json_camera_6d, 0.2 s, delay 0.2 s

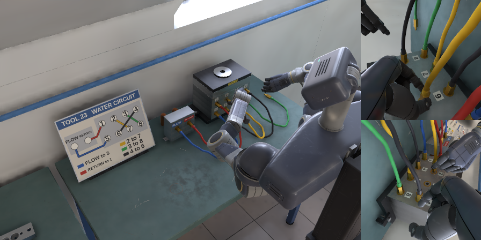R 439 -168 1800, -41 -3 91, -81 47 -35, 18, tips 15 23 124, 15 71 126, 6 43 74, -10 40 66, -21 39 60. L 255 -89 1756, -50 8 86, -81 29 -50, 4, tips 16 -32 124, 16 -58 125, 7 -45 62, -10 -43 55, -22 -42 51. Base. Camera 1220, 0 -75 -67
{"right": {"position": [0.439, -0.168, 1.800], "rotation": [0.413, 0.884, 0.219, -0.813, 0.466, -0.349], "gripper": 0.018, "thumb": [0.015, 0.023, 0.124], "index": [0.015, 0.071, 0.126], "middle": [0.006, 0.043, 0.074], "ring": [-0.010, 0.040, 0.066], "little": [-0.021, 0.039, 0.060]}, "left": {"position": [0.255, -0.089, 1.756], "rotation": [0.287, 0.955, 0.080, -0.815, 0.287, -0.503], "gripper": 0.004, "thumb": [0.016, -0.032, 0.124], "index": [0.016, -0.058, 0.125], "middle": [0.007, -0.045, 0.062], "ring": [-0.010, -0.043, 0.055], "little": [-0.022, -0.042, 0.051]}, "base": [0.000, 0.000, 0.000]}

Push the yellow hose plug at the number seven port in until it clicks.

{"right": {"position": [0.439, -0.168, 1.800], "rotation": [0.413, 0.884, 0.219, -0.813, 0.467, -0.349], "gripper": 0.018, "thumb": [0.015, 0.024, 0.124], "index": [0.016, 0.070, 0.125], "middle": [0.006, 0.043, 0.074], "ring": [-0.010, 0.040, 0.066], "little": [-0.021, 0.039, 0.059]}, "left": {"position": [0.244, -0.096, 1.761], "rotation": [0.288, 0.954, 0.081, -0.814, 0.288, -0.505], "gripper": 0.000, "thumb": [0.019, -0.060, 0.112], "index": [0.021, -0.033, 0.113], "middle": [0.007, -0.045, 0.062], "ring": [-0.010, -0.043, 0.055], "little": [-0.021, -0.042, 0.051]}, "base": [0.000, 0.000, 0.000]}
